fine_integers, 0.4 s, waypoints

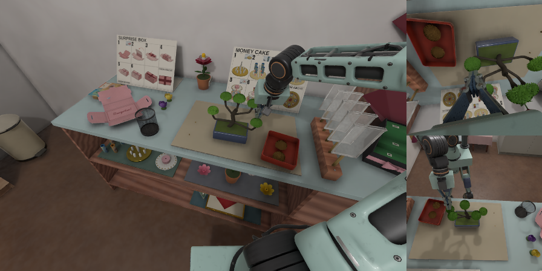R 546 -99 180, 41 -6 -91, 11 99 -1, 0. Camera 1 134 617, 70 -1 -72, -1 -100 0
54607,-9850,18039,1465,27095,-468,0

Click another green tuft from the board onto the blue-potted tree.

54608,-9854,17338,1459,27086,-480,40
